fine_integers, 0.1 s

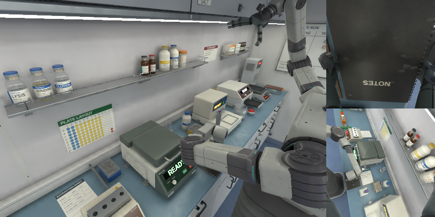R 432 -224 760, 47 60 -64, 88 -28 38, 126, tips 0 -101 126, 12 102 129, -12 102 129. L 381 -99 8, 2 0 -100, -100 0 -2, 126, tips 0 85 139, 12 -84 140, -12 -85 140. Camera 80 691 811, 62 -63 -47, -71 -70 1
43205,-22398,76025,-20437,-17785,-12350,12610,0,-10127,12584,1151,10218,12869,-1152,10218,12869,38062,-9913,821,-22107,22121,-186,12610,0,8490,13940,1151,-8447,14017,-1152,-8454,14026

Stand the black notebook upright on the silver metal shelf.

43156,-22395,76051,-20440,-17804,-12361,12610,0,-10183,12529,1152,10250,12842,-1151,10250,12842,37965,-9888,794,-22175,22187,-103,12610,0,6992,14657,1151,-6996,14638,-1151,-6994,14640
